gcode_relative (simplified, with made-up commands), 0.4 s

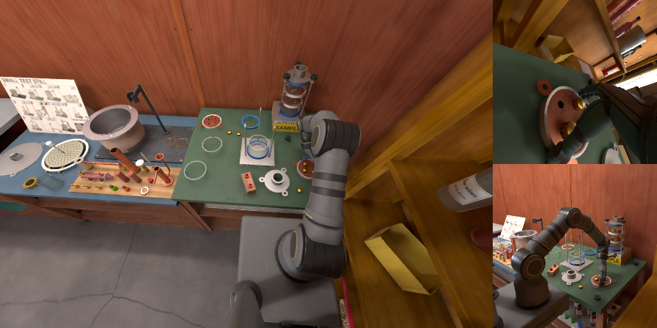R 424 -106 8, -13 8 -99, -83 -55 6, 81, tips 13 -20 98, 17 95 101, 3 95 103. Base. Camera 9 163 667, 54 3 -84, 6 -100 0

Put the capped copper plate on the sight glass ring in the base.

G91 G1 X0.3 Y-0.6 Z8.3
